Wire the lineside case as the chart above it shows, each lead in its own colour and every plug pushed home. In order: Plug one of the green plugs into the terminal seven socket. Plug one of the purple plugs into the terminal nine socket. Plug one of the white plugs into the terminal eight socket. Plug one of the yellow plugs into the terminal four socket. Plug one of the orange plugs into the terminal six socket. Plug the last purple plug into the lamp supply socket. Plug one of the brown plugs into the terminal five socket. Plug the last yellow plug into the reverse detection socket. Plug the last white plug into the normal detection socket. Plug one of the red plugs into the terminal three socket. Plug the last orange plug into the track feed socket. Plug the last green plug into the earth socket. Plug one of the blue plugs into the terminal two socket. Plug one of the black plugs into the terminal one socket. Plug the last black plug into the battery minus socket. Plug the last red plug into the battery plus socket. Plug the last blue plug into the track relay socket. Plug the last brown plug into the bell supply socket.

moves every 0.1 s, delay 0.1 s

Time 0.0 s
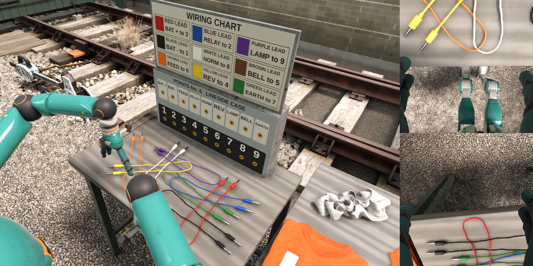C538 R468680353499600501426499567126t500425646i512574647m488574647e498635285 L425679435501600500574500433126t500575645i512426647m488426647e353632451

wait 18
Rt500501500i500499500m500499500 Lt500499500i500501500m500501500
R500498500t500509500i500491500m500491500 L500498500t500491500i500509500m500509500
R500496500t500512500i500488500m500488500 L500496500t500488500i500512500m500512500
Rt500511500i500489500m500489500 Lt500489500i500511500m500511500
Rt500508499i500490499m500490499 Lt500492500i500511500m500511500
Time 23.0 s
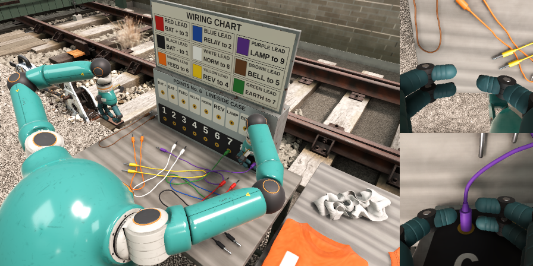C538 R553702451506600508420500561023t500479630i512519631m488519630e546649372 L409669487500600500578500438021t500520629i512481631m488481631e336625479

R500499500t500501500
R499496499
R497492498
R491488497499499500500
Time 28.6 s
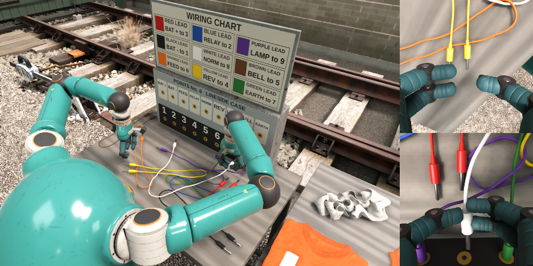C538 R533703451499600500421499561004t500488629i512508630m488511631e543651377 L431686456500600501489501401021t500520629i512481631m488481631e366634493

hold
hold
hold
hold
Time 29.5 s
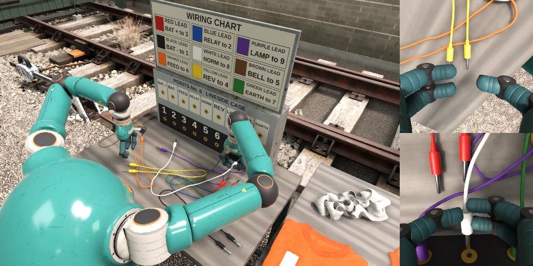C538 R534703453500600500421500561004t500488629i512508630m488511631e542651380 L431685456500600501489501401021t500520629i512481631m488481631e366634493

R507502509e496497507
R507501510502500498500 L500502500500499500500
R508499511504500497500 L500505500500498500500
R509499511505500496500 L501509500500498500500
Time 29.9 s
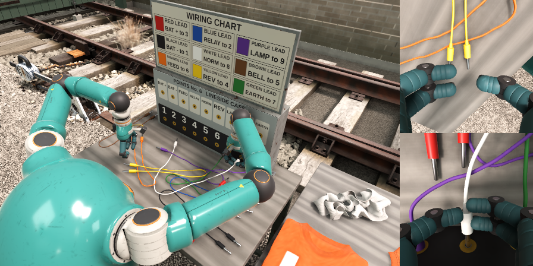C538 R537704457501600501421500562004t500488630i512508630m488511631e541650382 L431686456500600501490501401021t500520629i512481631m488481631e366634493

R510499513506500496500 L501512500500497500500
R511499514505500497500 L501516501500496500500
R512499514t500525479i500479486m500477485 L502518501500495500500
R508500510 L502519502500494500500
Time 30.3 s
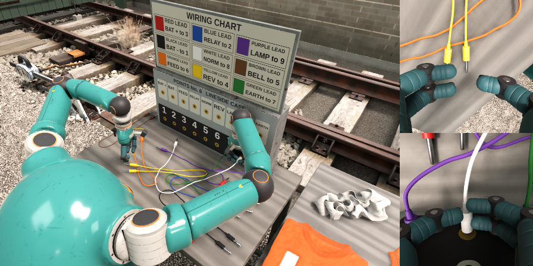C538 R540704461505600507421500561004t500488630i512508630m488511631e541651383 L431691455500600501495501400021t500520629i512481631m488481631e366636493

R506500507 L502520502500494500500
R504500504 L503519502500495500500
R502500502 L502516502500496500500
R500500500 L501512502500496500500
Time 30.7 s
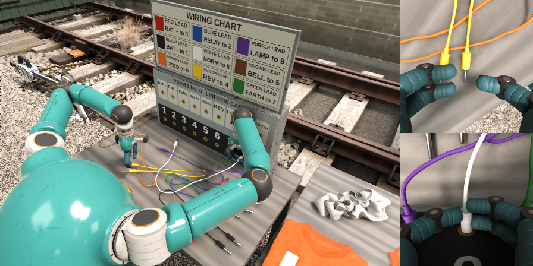C538 R541703461505600507421500561004t500488630i512508630m488511632e540651383 L431699456500600501503501400021t500520629i512481631m488481631e368641494

R499500499 L501508501
R499500499500500500500 L501504500500499500500
hold
hold
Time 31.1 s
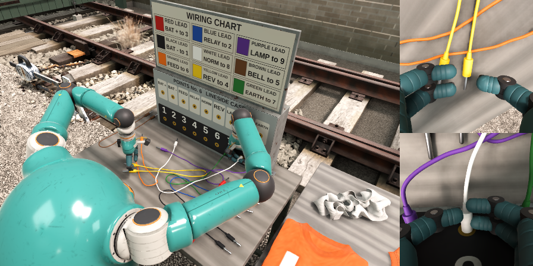C538 R541703461506600508421499561004t500488630i512508630m488511632e541651382 L432703456500600501507501400021t500520629i512481631m488481631e368643494

hold
hold
R499500500500500500500 L502509499506502500500t500499500i500501500m500501500
R499499499t500517487i500487491m500485489 L504517498511504501500
R499498499t500503497i500501498m500498496 L503519497510504501500e522509502
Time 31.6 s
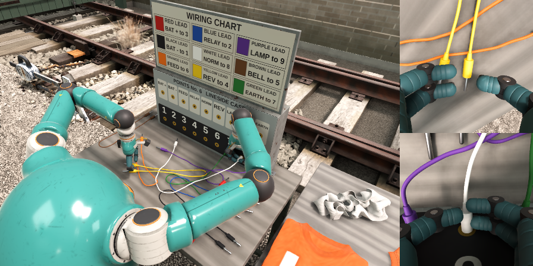C538 R541703461505600507421500562004t500488630i512508630m488511632e541651382 L432705456500600505506505400021t500520629i512482631m488482631e370644495

R499496498t500493500i500510500m500507498 L502518498506503500500t500499500
R498494497t500491501i500511501m500508499 L501515499503501499500
R498493497t500491501i500510501 L500513500t500496500i500504500m500504500
R499495499t500496500i500504501m500503501 L500507500t500496500i500505500m500505500
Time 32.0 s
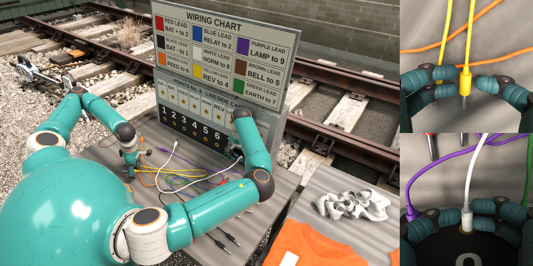C538 R540702460505600508421500561018t500482630i512516630m488517630e541649381 L433713455500599515502515401019t500518629i512482631m488482631e377650495

Rt500500499i500501500 L500502500t500496500i500505500m500505500
Lt500497500i500505500m500505500
Lt500497500i500505500m500505500
Lt500502500i500505500m500499500
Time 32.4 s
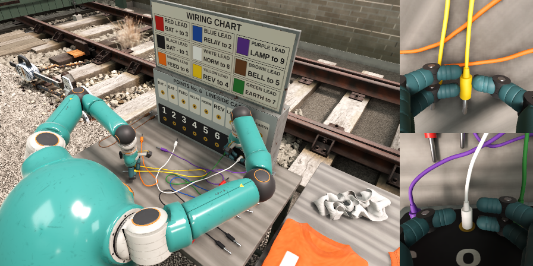C538 R540701460505600508421499562022t500480629i512519631m488519631e541649381 L433714456500599516502516401010t500514629i512488631m488486631e377650495

Lt500501499i500501499m500499500
Lt500491494i500507495m500507496
Lt500481487i500513491m500515492
Lt500476482i500518487m500520488
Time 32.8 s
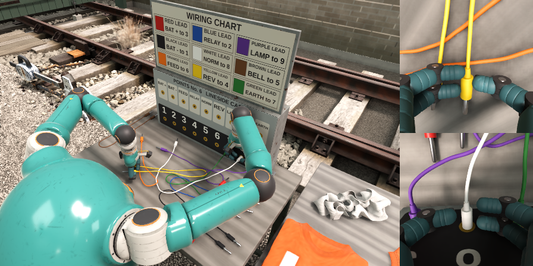C538 R540701460505600508421500562022t500480629i512519631m488519631e541649381 L433714455500599516502516401008t500514629i512491630m488487629e377650495

R499499499 Li500519487
R494495493499500500500 L500500500m500520488
R488489485 L500496500499499500500t500478482
R480484475499500501500 L501491501499493500500t500477482i500520487m500521488
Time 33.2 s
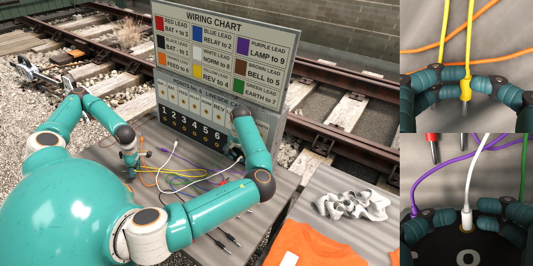C538 R539700459505600507421500561022t500480629i512519631m488519631e542649381 L433714455500599516502516401005t500512629i512491629m488488629e377650495

R474481467498500502500e510490479 L502485501499485500500
R472482463497500502500e510489477 L503482502499476500500
R471483462e508490479 L505481503499469500500t500476480i500521486m500522486
R470484462498500502500e507492479 L507482504499465500500
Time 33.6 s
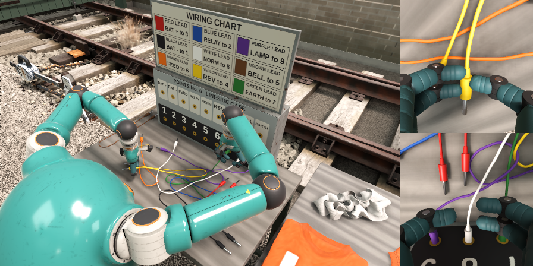C538 R528692446504600505421500561022t500480629i512519631m488519631e546645371 L434708456497599514524515404005t500512629i512491630m488489630e378647495

R471485463497500502500e505491482 L509483505499465499500
R477490470496500502500 L511486506499465499500
R483493479497500502500 L512487508499465499500
R491497489498500502500 L513489509500465499500
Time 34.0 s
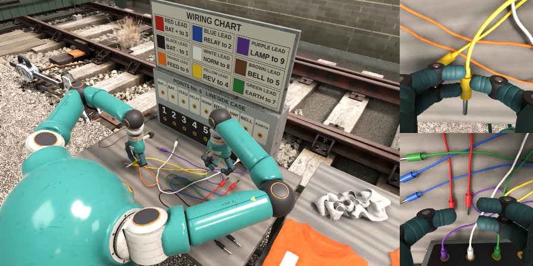C538 R516686430502600502421501562022t500480629i512519631m488519631e549641364 L437700458492599509570512430004t500512629i512492630m488489631e380643495

L514490509500465499500
R500500500 L516492509500466499500e508493499
L517493510500465499500
L517494512500465499500
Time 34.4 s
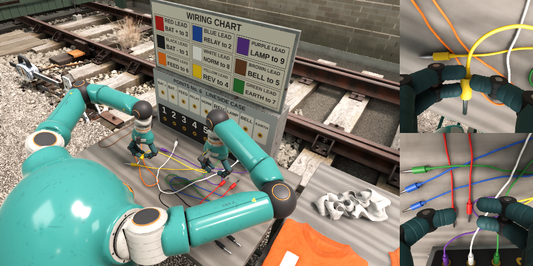C538 R514685427500600500421500562022t500480629i512519631m488519631e549641363 L445696462490599502598510482004t500512630i512492630m488489631e384640494

L518495512501465498500
L519497512501465498500
L519499512501466499500
L519500513501466499500
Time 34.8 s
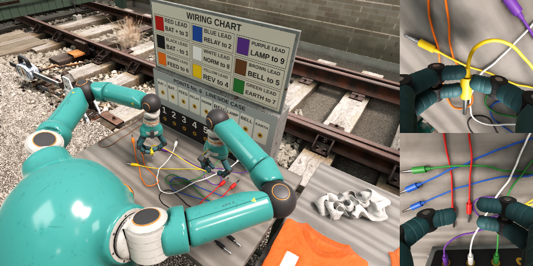C538 R514685427500600500421500562022t500480629i512519631m488519631e549641363 L452694467492600498596508528004t500512630i512492630m488489631e386640494

L519500514501465499500
L520501514502465499500
L520502513502465499500
L519503513502465499500e510498498
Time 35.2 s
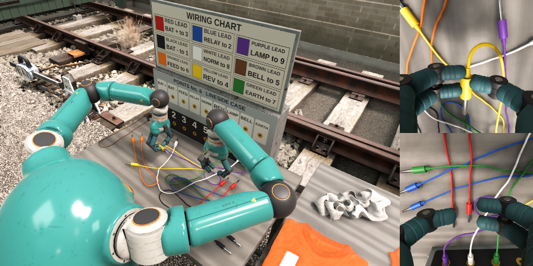C538 R514685427500600500421500562022t500480629i512519631m488519631e549641363 L461694473495600495568506573004t500512630i512492630m488489631e391640494

L519503514502466499500e510498498
L519504515502466499500e511500498
L519506514502465499500e513500497
L518505514502465499500e512501497
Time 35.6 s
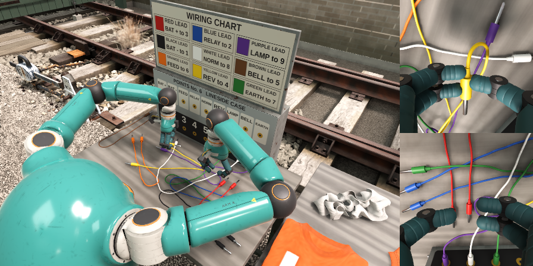C538 R514685427500600500421500561022t500480629i512519631m488519631e549641363 L470696480499600496514504599004t500512630i512492630m488489631e397640492

L517506513502465500500
L516508514501465500500
L516507514502466500500
L514508513502465501500
